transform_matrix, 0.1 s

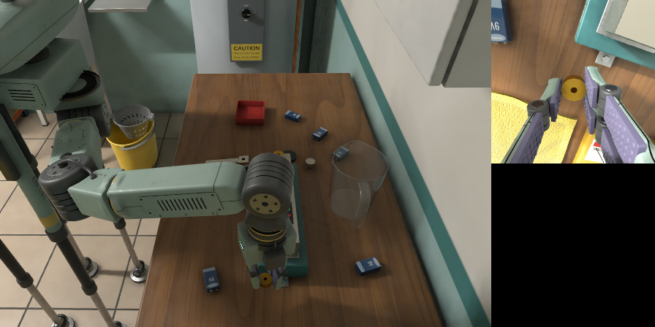R 718 -376 75, 0 0 -100, 92 39 0, 23. Base. Camera 730 -742 702, -9 73 -68, 99 10 -2
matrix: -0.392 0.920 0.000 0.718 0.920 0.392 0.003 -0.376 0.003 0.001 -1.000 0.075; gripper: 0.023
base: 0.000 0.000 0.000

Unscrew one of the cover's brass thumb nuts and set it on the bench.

matrix: -0.139 0.990 0.000 0.714 0.990 0.139 0.003 -0.387 0.003 0.000 -1.000 0.039; gripper: 0.020
